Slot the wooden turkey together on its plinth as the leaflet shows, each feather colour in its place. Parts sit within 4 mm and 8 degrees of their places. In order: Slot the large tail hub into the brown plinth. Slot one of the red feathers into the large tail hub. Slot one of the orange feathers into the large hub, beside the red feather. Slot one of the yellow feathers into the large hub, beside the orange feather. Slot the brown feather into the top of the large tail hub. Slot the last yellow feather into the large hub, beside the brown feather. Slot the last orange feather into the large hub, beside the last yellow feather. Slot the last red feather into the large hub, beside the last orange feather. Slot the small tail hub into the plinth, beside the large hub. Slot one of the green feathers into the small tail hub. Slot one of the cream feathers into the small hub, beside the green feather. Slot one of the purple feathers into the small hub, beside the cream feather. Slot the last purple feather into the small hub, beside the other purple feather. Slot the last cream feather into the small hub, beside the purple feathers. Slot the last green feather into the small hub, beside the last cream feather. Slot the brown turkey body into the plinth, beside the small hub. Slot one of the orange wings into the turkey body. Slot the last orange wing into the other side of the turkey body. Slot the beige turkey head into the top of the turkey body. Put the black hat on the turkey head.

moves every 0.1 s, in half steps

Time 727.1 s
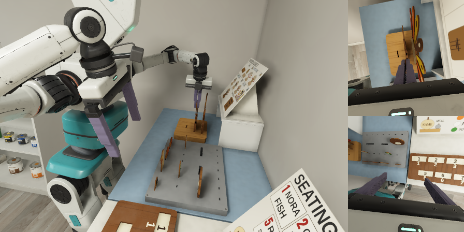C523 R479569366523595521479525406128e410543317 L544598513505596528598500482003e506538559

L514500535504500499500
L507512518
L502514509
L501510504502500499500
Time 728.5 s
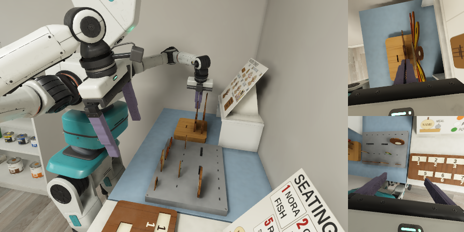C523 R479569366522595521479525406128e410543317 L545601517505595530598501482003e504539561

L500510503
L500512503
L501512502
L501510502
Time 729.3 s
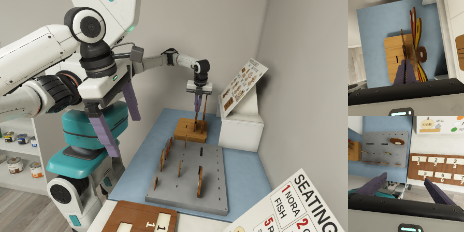C523 R479569366523595521479525406128e410543317 L545606518505595530598501482003e504541562

L501506502
hold
L500502500
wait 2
L500502500500500500515
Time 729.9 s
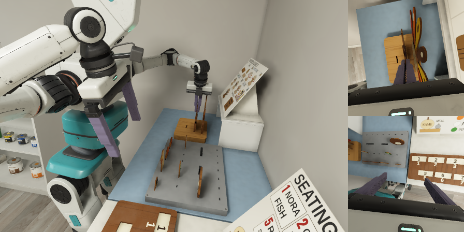C523 R479569366523595521479525406128e410543317 L545607518505595530598501482003e504542562

hold
hold
hold
L500498500e497492503
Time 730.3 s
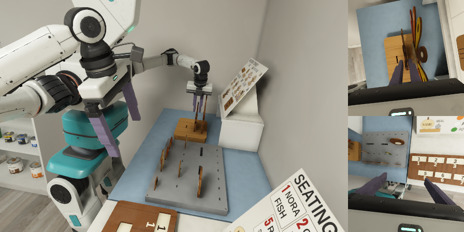C523 R479569366522595521479525406128e410543317 L545607518505595530598501482018e504542562

L499482496
L498464488
L497448474497500500500
L493442464496500501500e507466481
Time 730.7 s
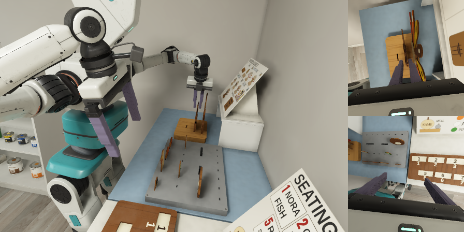C523 R479569366522595521479525406128e410543317 L545598514505596529598500482018e505538561

L491452452494500502500e509458474
L489472441493498501500e516468466
L485500424490498501500
L481520412488500502500
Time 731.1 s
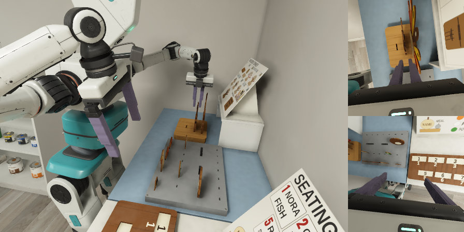C523 R479569366522595521479525406128e410543317 L542594499504597523598500482018e508532554

L474534407484500503500
L468540406479500502500
L464544410479500502500e518514477
L465550415483500504500
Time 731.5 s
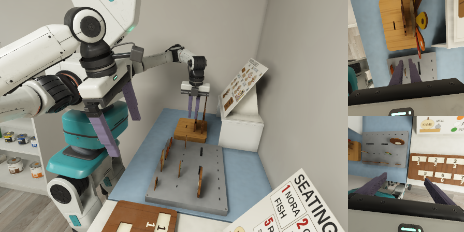C523 R479569366523595521479525405128e410543317 L534603479502599510598500482018e513534546

L470558421487500503500
L475564430488500502500
L480564446488500502500
L488560463490500501500
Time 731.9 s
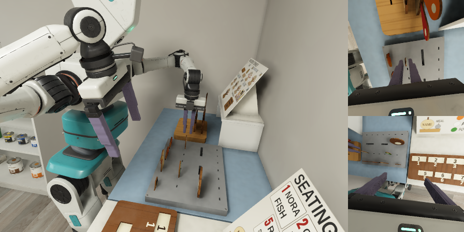C523 R479569366522595521479525406128e410543317 L529617465500600502598500483018e518540538

L495554481493500501500
L498546494
L500536500
L500528500
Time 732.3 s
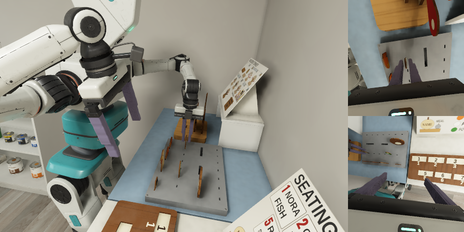C523 R479569366522595521479525406128e410543317 L529626464500600500598500483018e519546537

L500518500
L500510500
L500504500
hold
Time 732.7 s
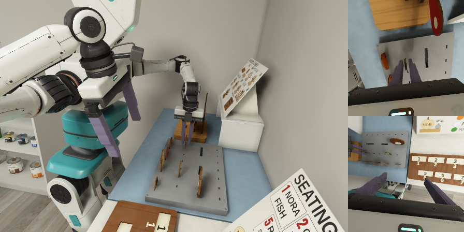C523 R479569366523595521479525406128e410543317 L529629464500600500598500483018e520547537

hold
L500500500500500500482
hold
hold
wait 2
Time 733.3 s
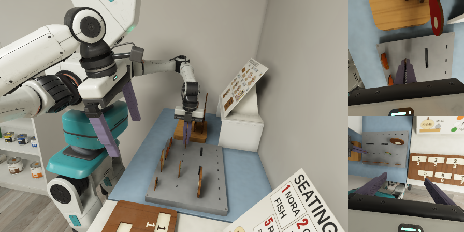C523 R479569366523595521479525406128e410543317 L529629464500600500598500483003e520547537

hold
hold
hold
L500482500
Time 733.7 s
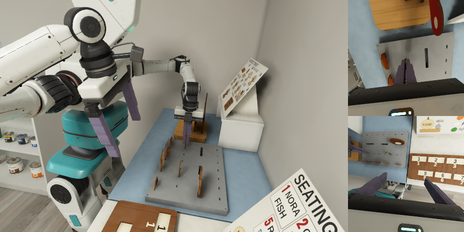C523 R479569366522595521479525406128e410543317 L529628464500600500598500483003e520547537

L501464502
L501464502503500497500
L504472505509500498500
L506472513516500497500
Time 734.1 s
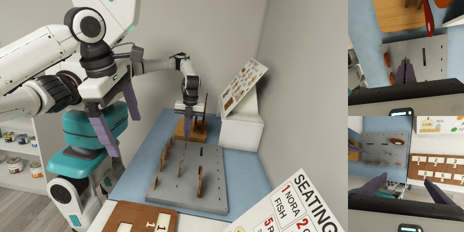C523 R479569366522595521479525406128e410543317 L529621465501600504598500483003e519543536

L513468528526500497500
L521462550533500496500
L529458572535500494500
L534458589536500493500
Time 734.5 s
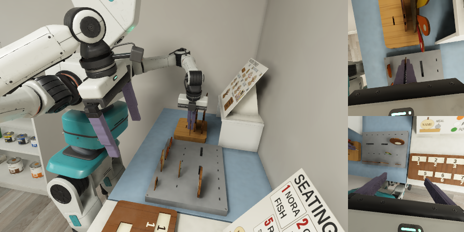C523 R479569366522595521479525406128e410543317 L535612477505596528598500482003e520537532

L533458598537502495500e488460505
L530462598535502494500e483446504
L528466589532500494500e482446500
L522474573527500495500e487464498
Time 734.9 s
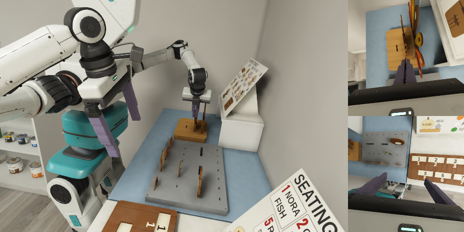C523 R479569366523595521479525406128e410544317 L541604498509586550598500482003e516527534

L517484554521500498500e494484500
L511500535514500498500
L508510522509500498500
L503512513
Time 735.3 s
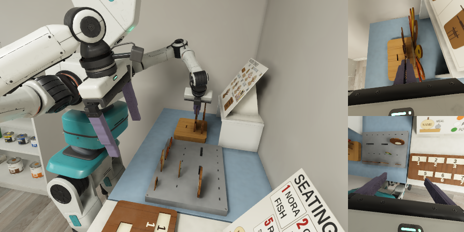C523 R479569366523595521479525406128e410543317 L543604505510581558598500482003e516526534

L501510507
hold
L500504503
hold
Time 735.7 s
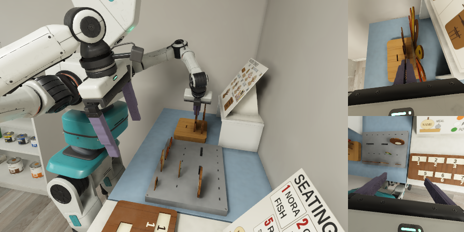C523 R479569366522595521479525406128e410543317 L543606506510581558598500482003e516527534

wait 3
L500502500
L500506503
L500508506
L501508507
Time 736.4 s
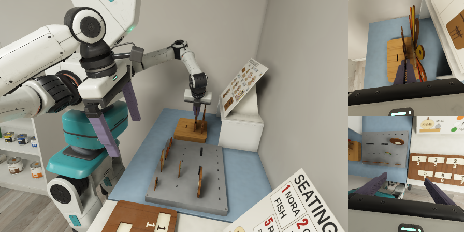C523 R479569366522595521479525406128e410543317 L543607506510581558598500482003e516527535

L502508506
L502510506
L501510507
L500508506
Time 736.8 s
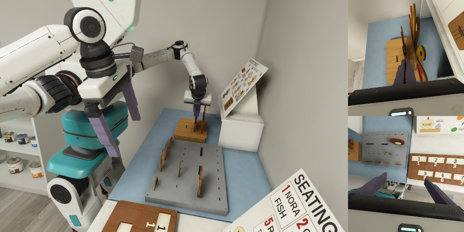C523 R479569366523595521479525406128e410543317 L544609508510581558598500482003e516528536

L500508506
L501510507
L502510506
L501506504
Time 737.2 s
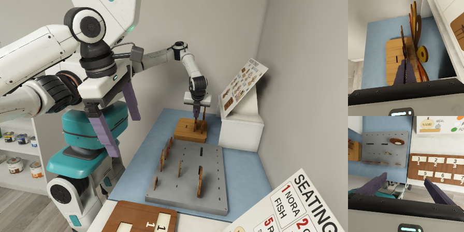C523 R479569366523595521479525406128e410543317 L544611509510581558598500482003e516529537

hold
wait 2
L500502500498500501515
hold
hold
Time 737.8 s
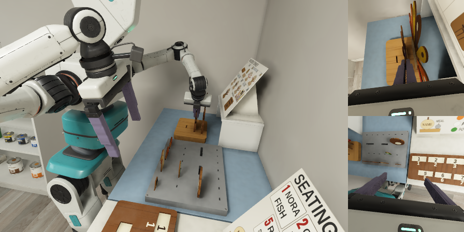C523 R479569366523595521479525406128e410543317 L544611509510581558598501482013e516529537

hold
L500492494
L497474481
L493458464497500500500
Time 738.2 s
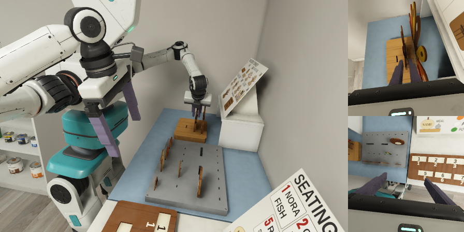C523 R479569366522595521479525406128e410543317 L544609507510581558598501482018e516528536

L489448444490500501500
L485454424481500503500
L480472405475500505500
L476492394473500505500e507490462
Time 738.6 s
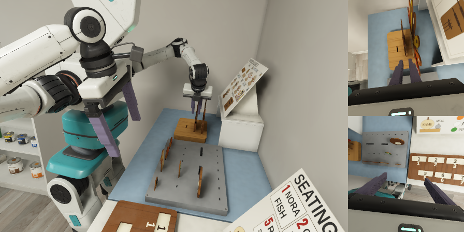C523 R479569366523595521479525406128e410543317 L540599491509588547598500482018e516525531

L474510391473498505500
L472522390470498505500
L470532390467500504500
L470534390465500506500
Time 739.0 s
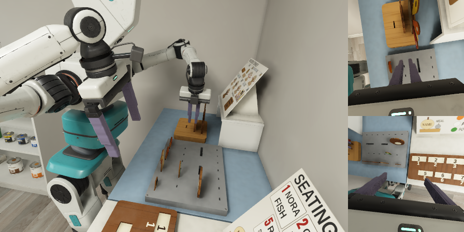C523 R479569366522595521479525405128e410543317 L534603467505596527598500482018e519526522

L471534388463500505500
L474534388461500507500e510526484
L472532390464500507500
L474528388465500506500
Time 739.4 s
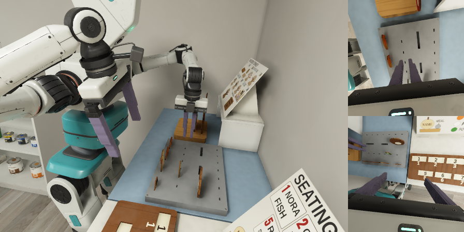C523 R479569366522595521479525406128e410543317 L527610443500600501598500482018e521532517

L473526387467500504500
L474524394470500505500
L478522406471500503500
L483522420476500502500
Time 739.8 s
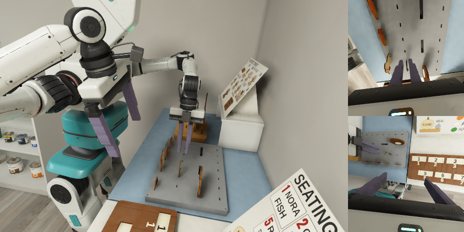C523 R479569366523595521479525406128e410543317 L521615420496598479598500482018e523540509

L488520437481498503500
L491522455488500502500
L495528478493500501500
L499534493
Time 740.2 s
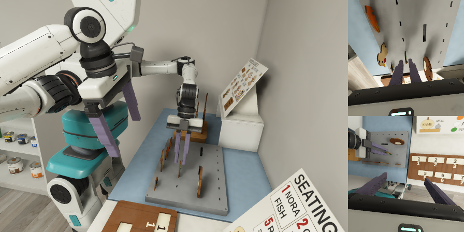C523 R479569366523595521479525406128e410543317 L519621410495595470599500483018e524545504

L502532499
L500526500
L498518501e500500500
hold
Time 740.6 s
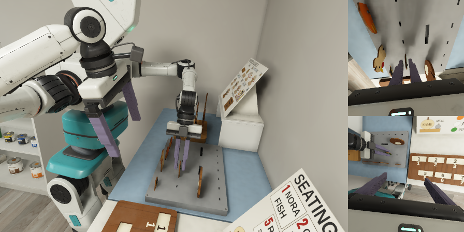C523 R479569366522595521479525406128e410543317 L519626410495595469599500483018e524548504

L500502500
hold
hold
hold
L500498500500500500482
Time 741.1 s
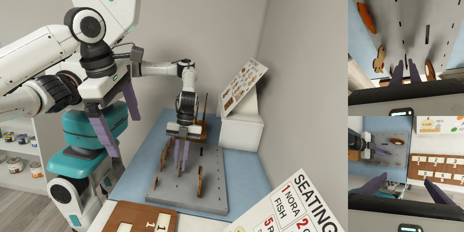C523 R479569366522595521479525406128e410543317 L519627410495595469599500483018e524547504

hold
hold
hold
hold
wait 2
